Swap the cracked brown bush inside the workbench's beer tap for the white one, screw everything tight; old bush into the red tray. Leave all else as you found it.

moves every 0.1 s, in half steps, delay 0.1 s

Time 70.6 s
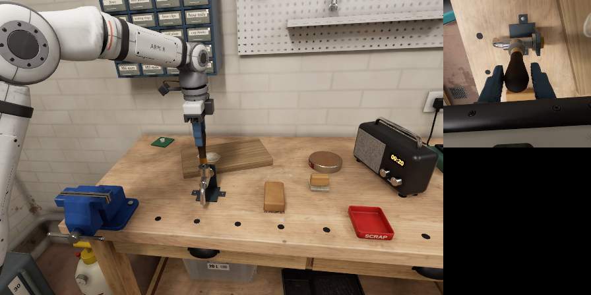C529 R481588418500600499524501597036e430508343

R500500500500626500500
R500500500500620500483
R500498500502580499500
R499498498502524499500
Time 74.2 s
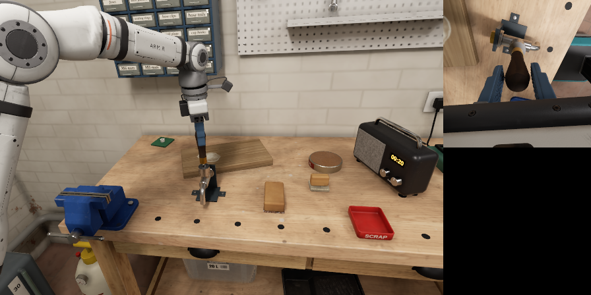C529 R481588418500600499509499400036e430508343

R500500500500628500500
R500500500500628500500
R500500500500628500500
R500500500500628500500
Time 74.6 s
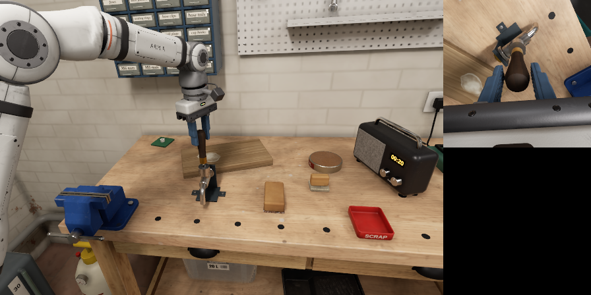C529 R481588418500600499428499431036e430508343

R500500500500628500500
R500500500500628500500
R500498500500626500500
R500498500500626500500
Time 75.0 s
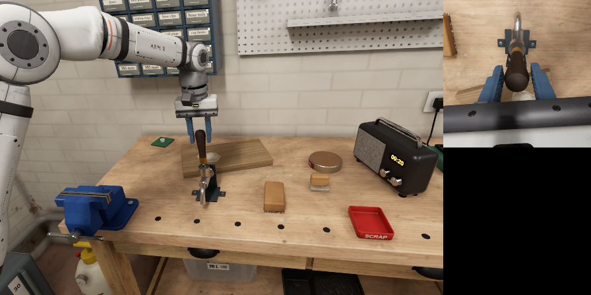C529 R481588418500600499401500514036e430508343

R500500500500628500500
R500500500500628500500
R500500500500628500500
R500500500500628500500
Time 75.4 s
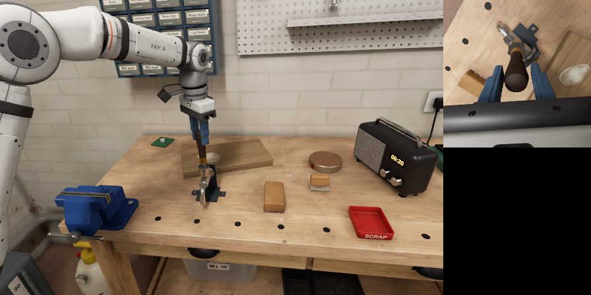C529 R481588418500600499449501586036e430508343

R500500500500628500500
R500500500502626499500
R500500500502626499500
R499498498500628500500
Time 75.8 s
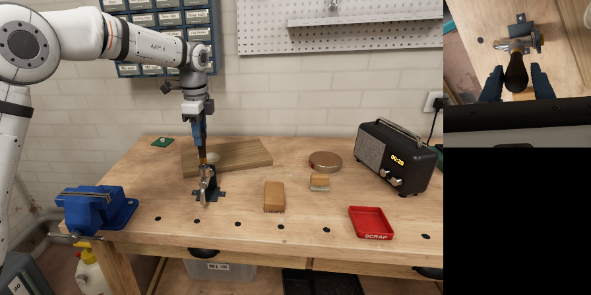C529 R481588418500600499535501594036e430508343

R499498498500628500500
R502500499500628500500
R500500500500628500500
R500500500500620500483
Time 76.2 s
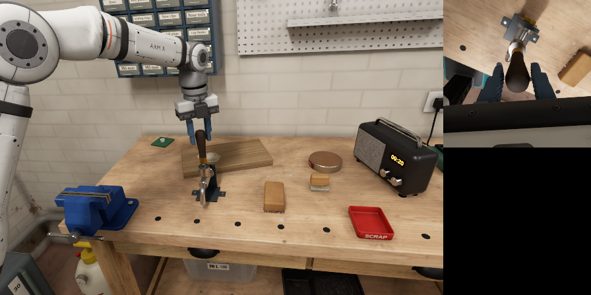C529 R481588418500600499595500531036e430508343

R500500500500578500500
R500500500500524500500
R500498500500456500500
R499498498500404500500
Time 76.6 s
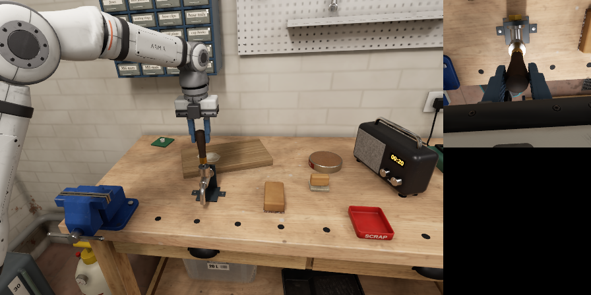C529 R481588418500600499599500490030e431508343

R500498500500378500500
R500498500500372500500
R500498500500372500500
R500498500500372500500
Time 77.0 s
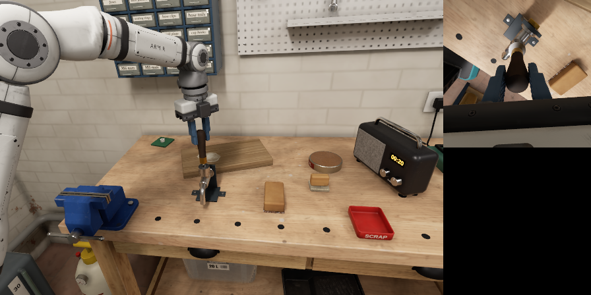C529 R481588418500600499574501568029e430508343

R500498500500372500500
R500498500500372500500
R500500500500372500500
R500500500500372500500
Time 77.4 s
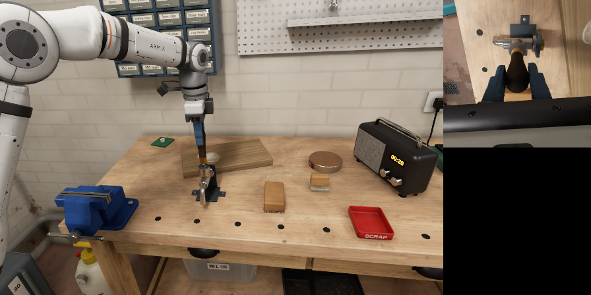C529 R481588418500600499493501600029e430508343

R500500500500372500500
R501500502500372500500
R501500502500372500500
R501500502500372500500
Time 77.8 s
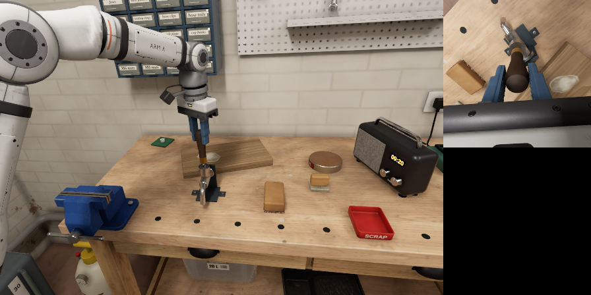C529 R481588418500600499417500556029e430508342

R500500503500372500500
R500500503500372500500
R498500501500374500500
R498500501500374500500
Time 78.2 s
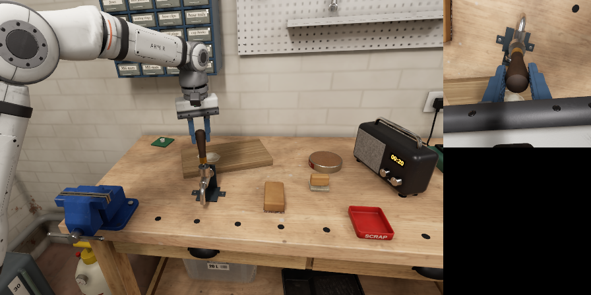C529 R481588418500600499404500471029e430508343

R498500501500372500500
R498500501500372500500
R498500501500372500500
R498500501500372500500
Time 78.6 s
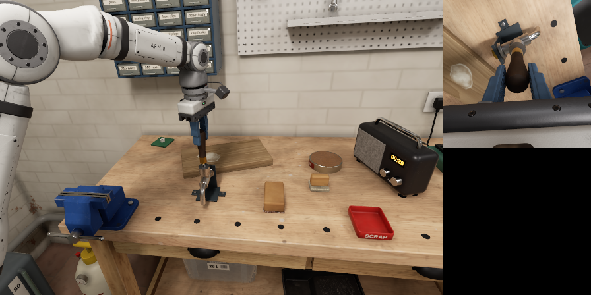C529 R481588418500600499463499407029e430508343

R498500501500372500500
R498500501500380500510
R498500501500422500507
R497500500500476500500
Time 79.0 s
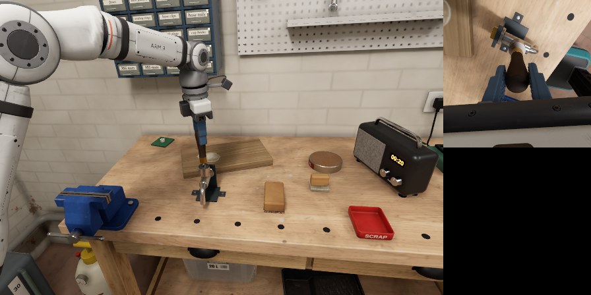C529 R481588418500600499546499411029e430508343

R497500500500544500500
R500498500500596500500
R502498499500624500500
R502500499500628500500
